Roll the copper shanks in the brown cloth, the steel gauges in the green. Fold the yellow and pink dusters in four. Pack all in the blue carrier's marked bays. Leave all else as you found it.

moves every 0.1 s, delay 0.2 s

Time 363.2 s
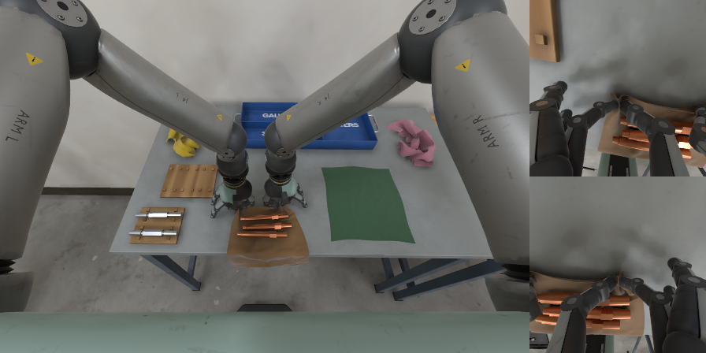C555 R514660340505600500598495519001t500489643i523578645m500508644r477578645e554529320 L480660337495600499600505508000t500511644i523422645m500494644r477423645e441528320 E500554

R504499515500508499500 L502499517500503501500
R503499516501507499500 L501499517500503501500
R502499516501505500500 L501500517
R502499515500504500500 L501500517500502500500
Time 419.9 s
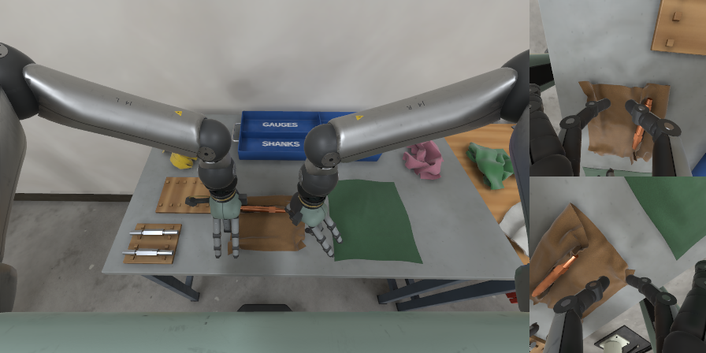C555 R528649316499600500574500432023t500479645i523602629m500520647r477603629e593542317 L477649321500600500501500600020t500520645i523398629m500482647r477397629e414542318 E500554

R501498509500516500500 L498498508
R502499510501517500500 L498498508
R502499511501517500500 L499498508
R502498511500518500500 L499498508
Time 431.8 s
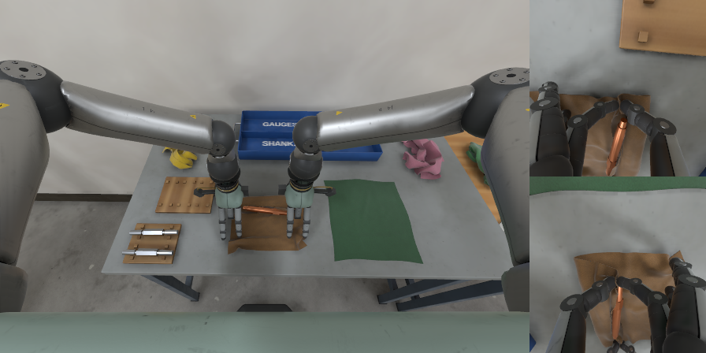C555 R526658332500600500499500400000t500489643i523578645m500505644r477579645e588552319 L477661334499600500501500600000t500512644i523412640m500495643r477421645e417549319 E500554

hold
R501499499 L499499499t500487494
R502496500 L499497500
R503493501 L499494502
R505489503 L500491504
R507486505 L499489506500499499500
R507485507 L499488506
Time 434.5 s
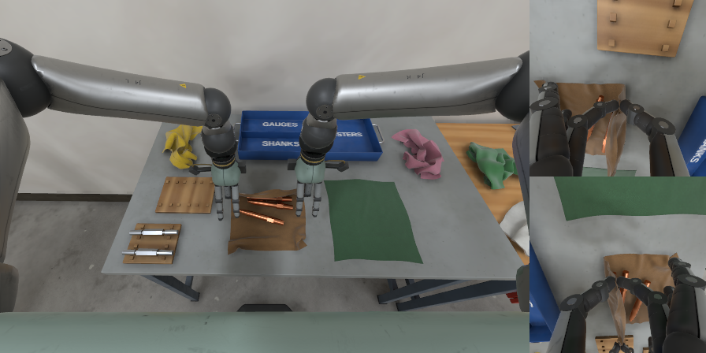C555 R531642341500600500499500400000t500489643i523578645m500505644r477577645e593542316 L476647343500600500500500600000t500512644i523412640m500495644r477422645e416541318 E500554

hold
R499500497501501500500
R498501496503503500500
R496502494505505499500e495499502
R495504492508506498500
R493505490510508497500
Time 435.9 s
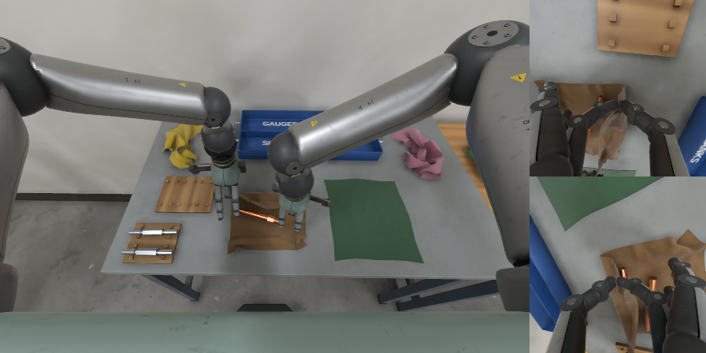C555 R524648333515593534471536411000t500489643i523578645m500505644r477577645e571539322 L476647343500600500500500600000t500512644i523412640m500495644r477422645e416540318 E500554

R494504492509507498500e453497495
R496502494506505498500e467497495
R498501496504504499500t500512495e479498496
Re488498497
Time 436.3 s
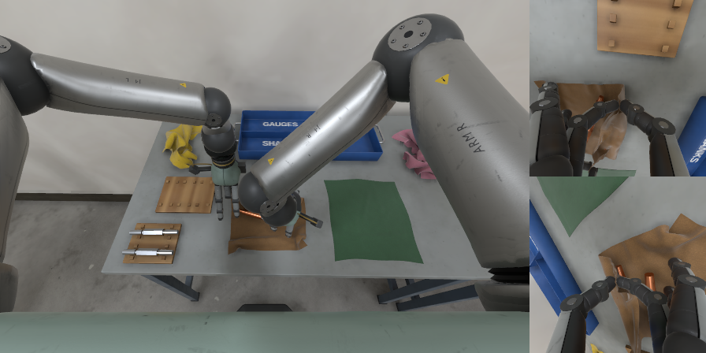C555 R521650329523586546462551423000t500489643i523578645m500505644r477577645e548537321 L476647343500600500500500600000t500512644i523412640m500495644r477422645e416540318 E500554

R501500498
Rm500484492
hold
hold
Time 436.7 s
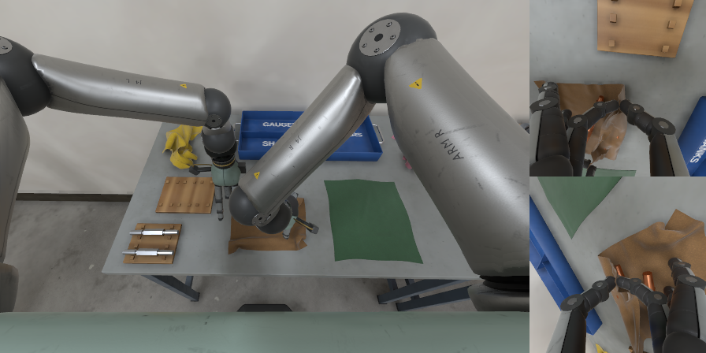C555 R520651329526584548460554426000t500489644i523578645m500505644r477577645e541536320 L476647343500600500500500600000t500512644i523412640m500495644r477422645e416541319 E500554

hold
R501499499
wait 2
R501500500 L500499499
R501500501 L499499500
R501499503 L499499500
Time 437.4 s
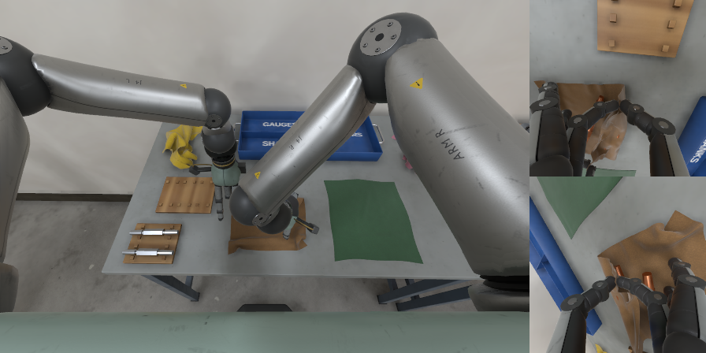C555 R520651329526584548460554426000t500489644i523578645m500505644r477577645e541536320 L476647343500600500500500600000t500512644i523412640m500495644r477422645e416541319 E500554

R502499504 L499499501
R502499506 L498499501
R501500507 L498498501
R501500507 L498498501
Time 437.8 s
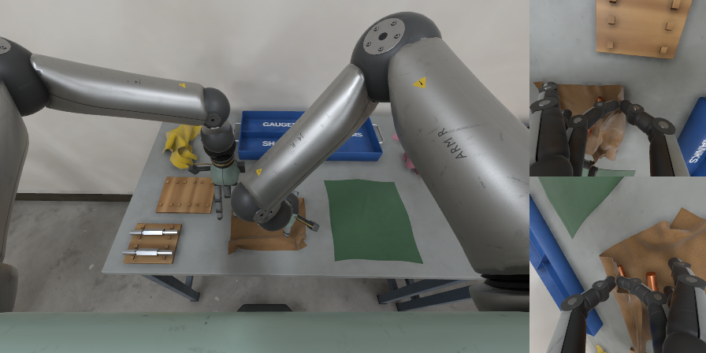C555 R521651330526584548460554426000t500489644i523578645m500505644r477577645e542536320 L475647344500600500500500600000t500512644i523412640m500495644r477422645e416541318 E500554

R502500508 L497498502
R502499509 L497499502
R501499508 L497499502
R501499508t500511495i500499500m500486493 L497499501
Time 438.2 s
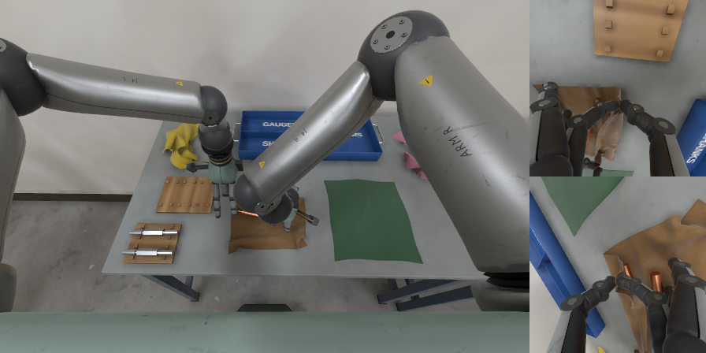C555 R521651335526584548460554426000t500489644i523578645m500505644r477578644e544536320 L474647345500600500500500600000t500512644i523412640m500495644r477422645e415540318 E500554

R501500508t500512495m500484492 L497498501
R501500506 L498498501
R502500504 L498499501
R502499503t500508497m500489496r500499501 L499499501
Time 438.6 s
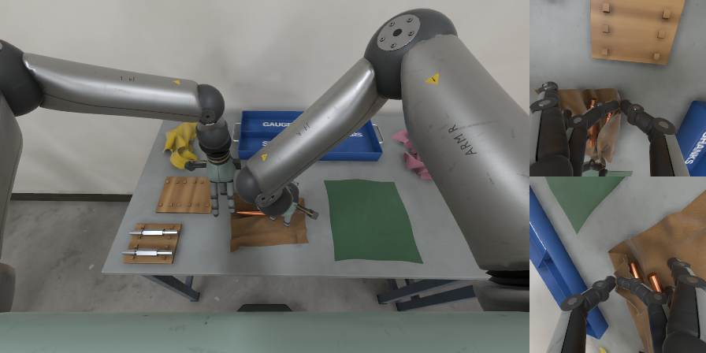C555 R521651338526584547460554426000t500489644i523577645m500505644r477578644e546535321 L472647346500600500500500600000t500512644i523412640m500495644r477422645e414540318 E500554

R501499502501500499500t500504498m500495498
Rm500494498 L500499499
Rt500507498m500492497
Rt500508497m500490496 L500499499
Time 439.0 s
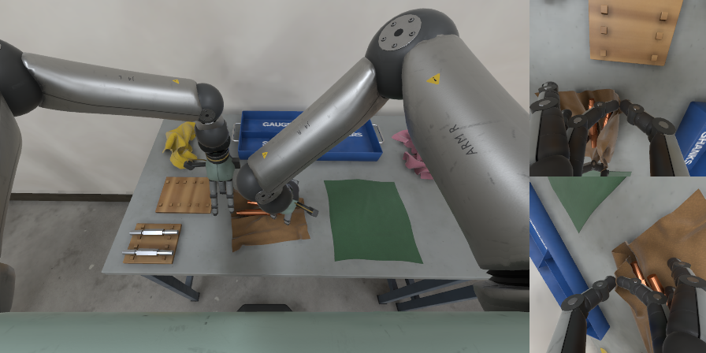C555 R522651340526584548460555426000t500489644i523577645m500506645r477579645e547535321 L472647347500600500500500600000t500512644i523412640m500495644r477422645e414540318 E500554

Rt500507497m500492496
Rt500509496m500488495r500499500
R500500499t500506498m500493498
R500501499
R500502498500500501500t500507497m500492496
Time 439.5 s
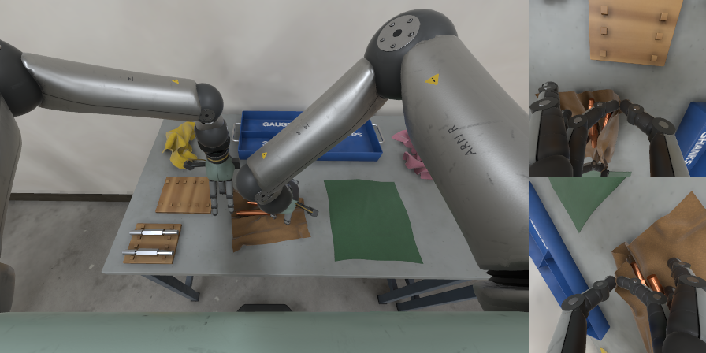C555 R522651340526584548460555426000t500489644i523577645m500505645r477578645e547535321 L472647347500600500500500600000t500512644i523412640m500495644r477422645e414540318 E500554

R500502497t500509496m500489495
R501502497t500511496m500487494
Rt500507497m500493497
hold
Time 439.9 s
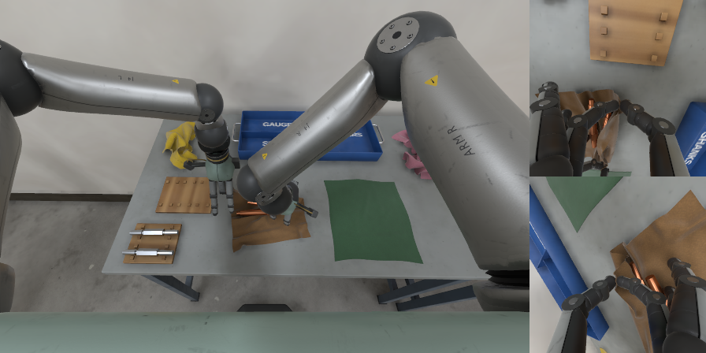C555 R522652339526584548460554426000t500489645i523577645m500505645r477578645e547536321 L472647347500600500500500600000t500512644i523412640m500495644r477422645e414540318 E500554

Rt500507497m500491496
Rt500508497
Rm500490496
Rt500509496
R500500499m500489495
R500501499m500488495
Rt500510496
R501499499t500511495m500486493
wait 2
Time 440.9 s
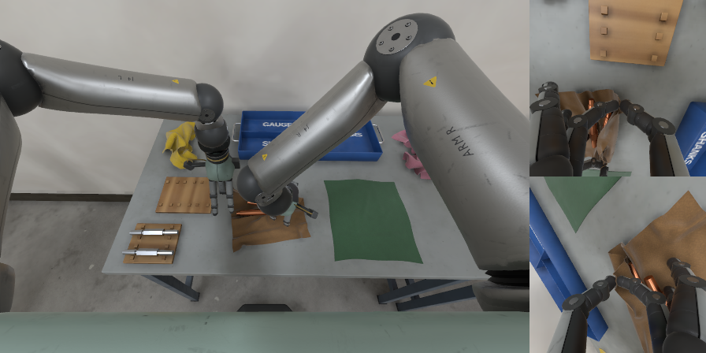C555 R522653339525584548460554426000t500489645i523577646m500505645r477577645e547537321 L472647347500600500500500600000t500512644i523412640m500495644r477422645e414540318 E500554

hold
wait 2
R500500498t500512495m500485493
R500500497
R500501497t500512494m500484492
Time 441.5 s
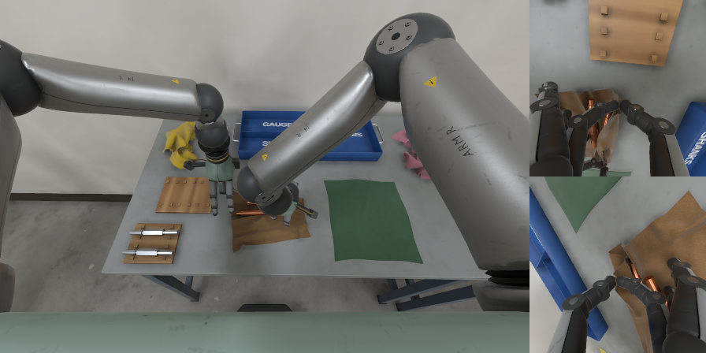C555 R522652339526584548460554426000t500489645i523577645m500505645r477577645e547536321 L472647347500600500500500600000t500512644i523412640m500495644r477422645e414540318 E500554

R500501497t500513494m500483492
Rt500515493m500481490
R501501499501501499500
hold
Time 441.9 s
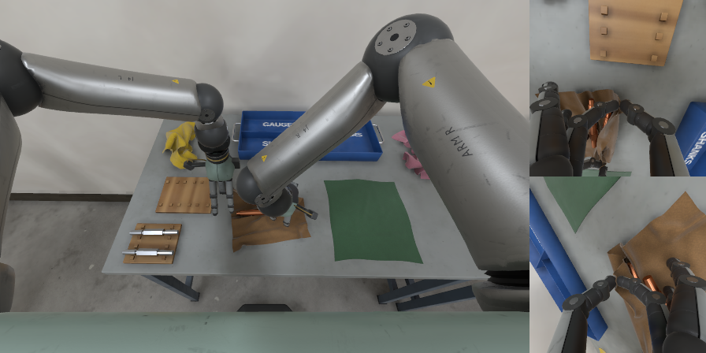C555 R521653339525584548460554426000t500489645i523576646m500505645r477576645e546537321 L472647347500600500500500600000t500512644i523412640m500495644r477422645e414540318 E500554

hold
R501501498
R501501496501501500500
R500501494
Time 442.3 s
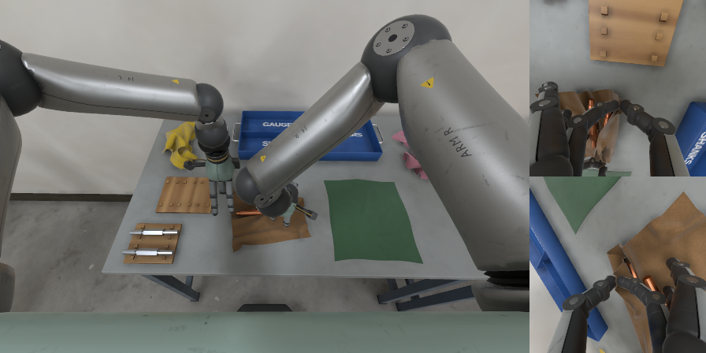C555 R521652338526584548459554426000t500489645i523576646m500505645r477576645e546537321 L472647347500600500500500600000t500512644i523412640m500495644r477422645e414540318 E500554

R500501492500502499500
R500501490500503499500
R500501490501503500500
R499501489501503500500
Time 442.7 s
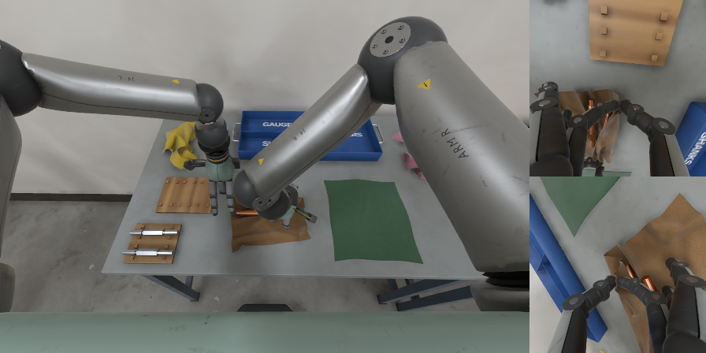C555 R521653336527584547458554427000t500489645i523575646m500505645r477575646e545537321 L472647347500600500500500600000t500512644i523412640m500495644r477422645e414540318 E500554

R499501489501503500500
R499501489501503499500e489501498
R500501490500503499500e488498497
R500501492e490495497
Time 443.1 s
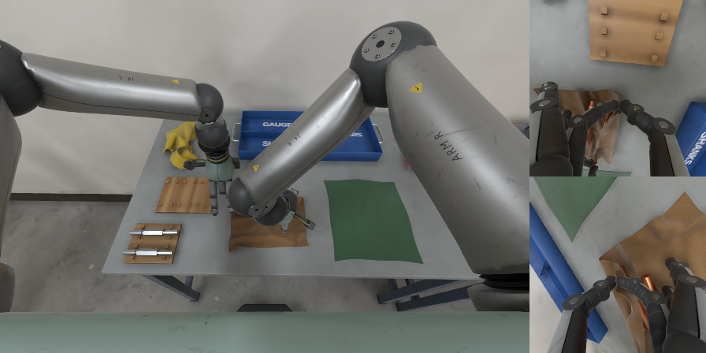C555 R521653332529584546454554430000t500489645i523575646m500505645r477575646e543538320 L472647347500600500500500600000t500512644i523412640m500495644r477422645e414540318 E500554

R501501495501501500500e491495497
R501501497e493499498
Re496501499
hold
